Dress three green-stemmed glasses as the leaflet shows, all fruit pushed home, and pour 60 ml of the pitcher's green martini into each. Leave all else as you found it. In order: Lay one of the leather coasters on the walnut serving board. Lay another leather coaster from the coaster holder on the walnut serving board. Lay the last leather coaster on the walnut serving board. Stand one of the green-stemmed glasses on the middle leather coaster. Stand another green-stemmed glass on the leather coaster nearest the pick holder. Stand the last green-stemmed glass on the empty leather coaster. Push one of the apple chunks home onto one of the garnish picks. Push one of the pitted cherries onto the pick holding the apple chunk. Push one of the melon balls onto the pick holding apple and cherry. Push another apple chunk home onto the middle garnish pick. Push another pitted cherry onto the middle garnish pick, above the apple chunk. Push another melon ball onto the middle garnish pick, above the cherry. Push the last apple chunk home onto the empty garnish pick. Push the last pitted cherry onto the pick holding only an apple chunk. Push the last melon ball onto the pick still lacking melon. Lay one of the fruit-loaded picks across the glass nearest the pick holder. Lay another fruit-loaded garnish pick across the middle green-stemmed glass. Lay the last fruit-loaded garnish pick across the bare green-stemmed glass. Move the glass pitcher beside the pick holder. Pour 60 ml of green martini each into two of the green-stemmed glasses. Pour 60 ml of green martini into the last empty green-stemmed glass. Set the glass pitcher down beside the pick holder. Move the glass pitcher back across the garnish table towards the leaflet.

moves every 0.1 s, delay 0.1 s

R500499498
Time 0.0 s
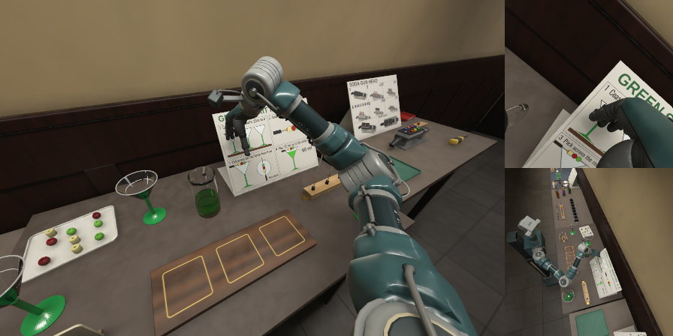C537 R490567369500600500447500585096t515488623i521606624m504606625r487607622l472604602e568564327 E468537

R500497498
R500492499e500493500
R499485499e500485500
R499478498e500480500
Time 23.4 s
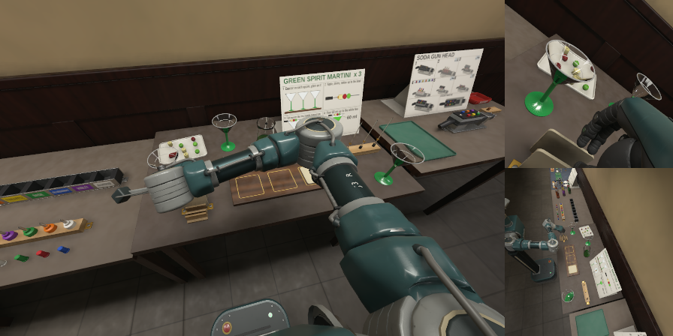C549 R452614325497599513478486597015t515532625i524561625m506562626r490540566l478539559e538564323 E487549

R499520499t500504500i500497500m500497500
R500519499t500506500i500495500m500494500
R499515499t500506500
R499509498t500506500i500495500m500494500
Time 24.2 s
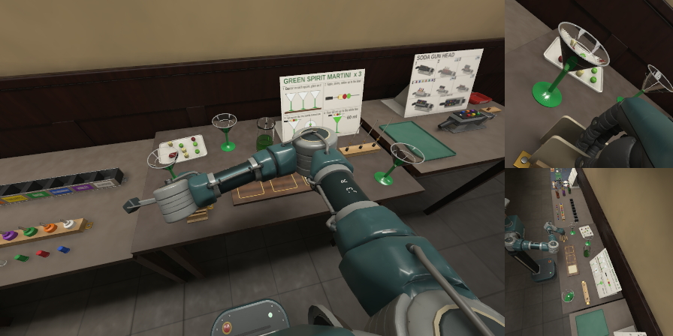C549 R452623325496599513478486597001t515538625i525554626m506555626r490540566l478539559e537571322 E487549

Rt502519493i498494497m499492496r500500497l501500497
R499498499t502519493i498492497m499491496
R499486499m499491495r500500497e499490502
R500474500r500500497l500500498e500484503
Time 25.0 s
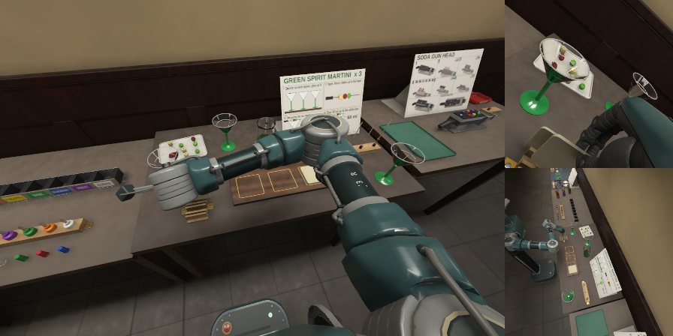C549 R456610326497599514478485596000t515540625i523555625m506554625r490540560l479540554e540563323 E487549

R551504511511501502500e552501494
R550507510514501503500e552501491
R548508509517500504500r499501499l500501498e552503487
R548509509518500503500e551506483
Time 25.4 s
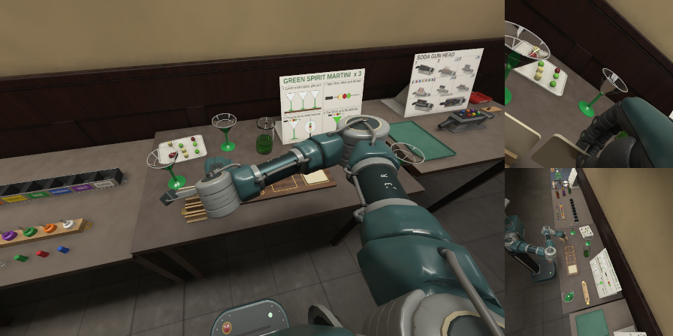C549 R476611331493595530480469593000t515540625i523555625m506554625r490541557l478541553e560563321 E487549

R548510509519500503500e551508479
R548510509519500504500r500501499e551506475
R548510509519500504500e550507471
R547509510519500504500e546507468
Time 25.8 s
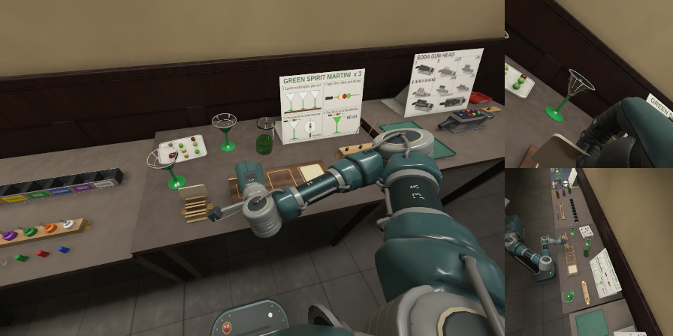C549 R496615336488583554482445581000t515540625i523555625m506554625r490542556l478542551e580566313 E487549

R547510510519500504500e543506466
R547510510520500504500e541508463
R548510510520500504500e537509461
R547511509520500504500
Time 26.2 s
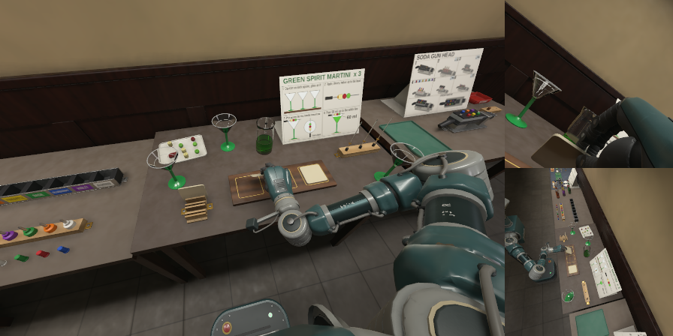C549 R515618342484565574486424564000t515540625i523555625m506554625r490542556l478542551e598568300 E487549

R544512509519500504500e522508471
R538514508516500503500e514509479
R525518505510500502500
R511520502505500501500
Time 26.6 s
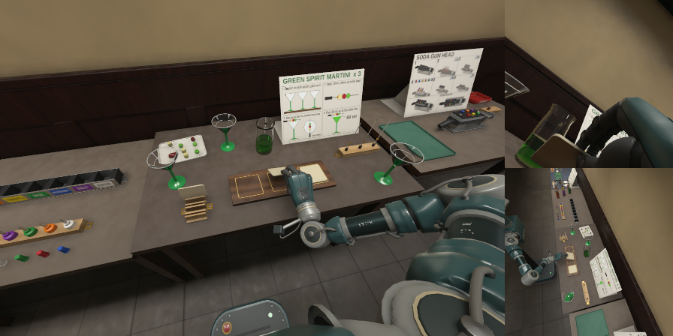C549 R532623346481545587490411544000t515540625i523555625m506554625r490542556l478542551e608572288 E487549

R501515500
hold
hold
hold
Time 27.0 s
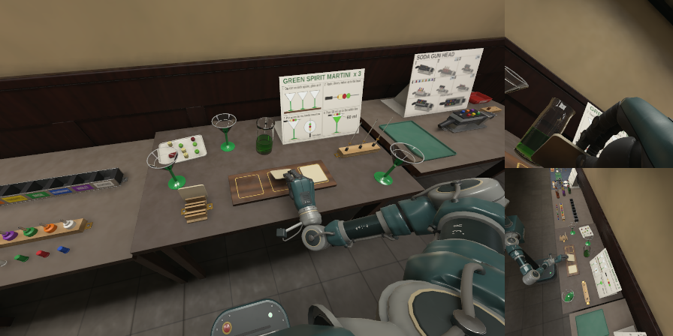C549 R534628347481543588491410542000t515540625i523555625m506554625r490542556l478542551e606575288 E487549

hold
R499503499t501514495i499494497m500494497r500501500
R500507499t500505498i500498499m500498499
R500510499t500499500i500501500m500501500r500499500
R500510499t500499500i500501500r500499500
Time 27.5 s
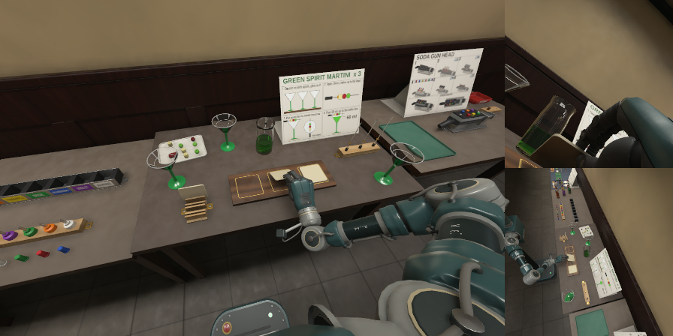C549 R534630347481543588491410542000t515540625i524555625m507555626r490543556l478542551e606576289 E487549

R499510498t500498500i500502500m500502500
R499509498t500498500i500503500m500502500
R499509499t500495499i500505500m500504499r500500501l500499501
R500509499t500496500i500502500m500503500r500498503
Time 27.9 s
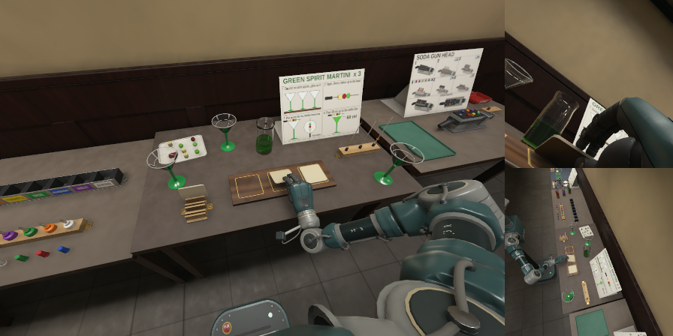C549 R534634346481543588491410542006t515537625i524558625m507557626r490542556l478542551e604579289 E487549

Rr500499506l501498505
Rl501499504
Rt500501500r500500503l501498504
Rr500500502l500499504
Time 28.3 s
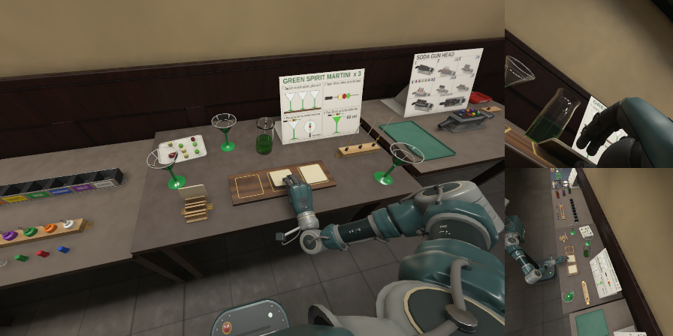C549 R534636346481543588491410542012t515533625i524559625m507560626r490541562l479540555e603580290 E487549

R500500497r500500502
R502500487r500500502
R503499477t500498500i500502500m500502500r500500502
R496495473498500499500r500500502
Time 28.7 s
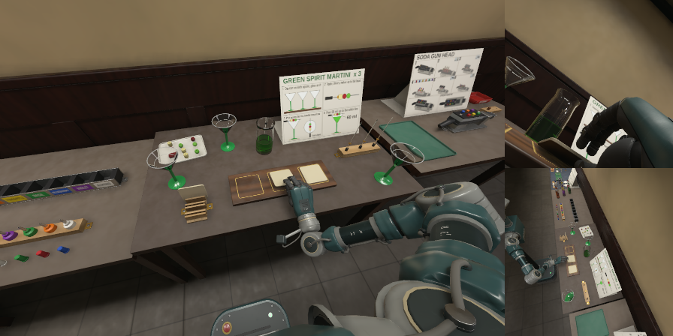C549 R535636343481543588491410542011t515534625i524559625m507560626r490540564l478539559e604580289 E487549

R484490477494500499500i500502500
R467482487489500498500
R453476495486500497500e490496515
R445472499484500496500e482498523
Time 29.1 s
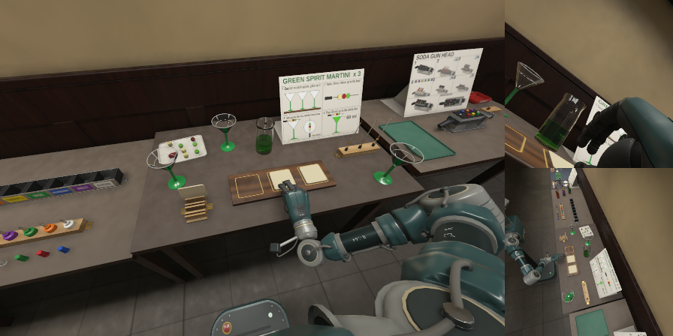C549 R526632336482552583489415551015t514532625i524561625m507562626r490540566l478539559e605580288 E487549

R444472499483500496500e476499528
R445472498483499497500e469498531
R446472498483499497500e462496534
R446472499483500496500e455495536
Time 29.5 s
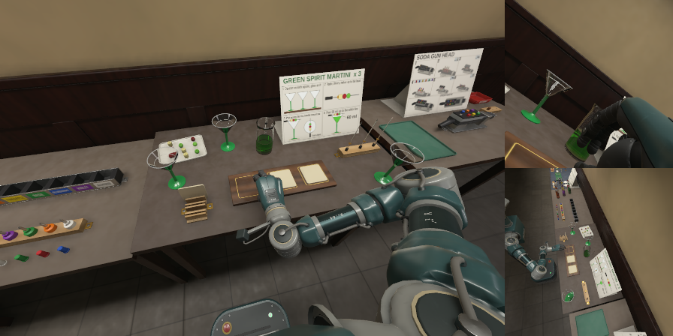C549 R504621335485571568485430570015t514532625i524562625m507562626r490540566l478539559e595580299 E487549

R445473499483500496500e449494535
R445474498483500496500e446492532
R446476498483500496500e445491527
R446479498483500496500e445491522
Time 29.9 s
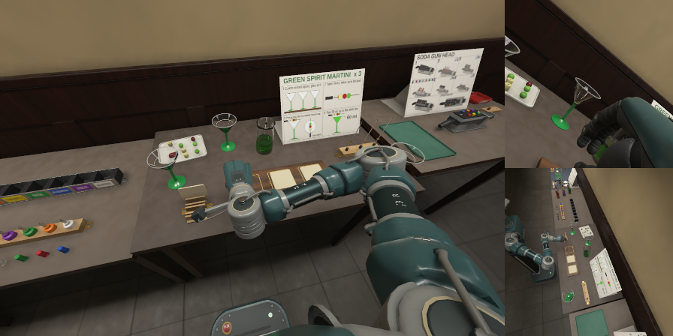C549 R482611334489586549481450584015t514532625i524562625m507562626r490540566l478539559e574577313 E487549

R446483499483500497500e446491517
R447492499483500497500e447495511
R450501499483500497500e451499506
R458512499485500497500
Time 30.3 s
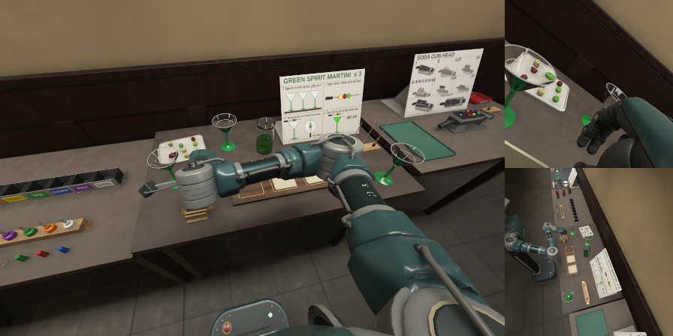C549 R461606333494596527479472594015t514532625i524562625m507562626r490540566l478539559e551574321 E487549

R468517499489500498500
R482513499494500499500
hold
hold
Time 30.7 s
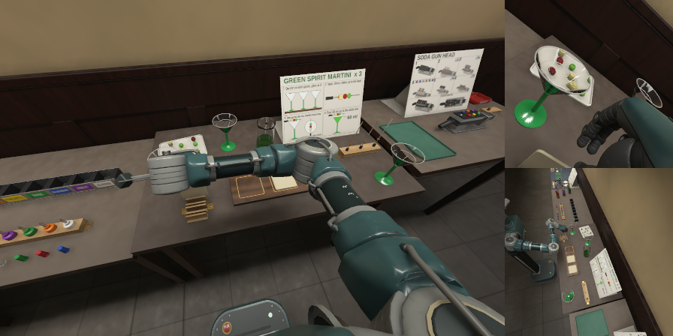C549 R450612333497599513479487597015t514532625i524562625m507562626r490540566l478539559e538576320 E487549

hold
R500508499
R499516498
R499520498
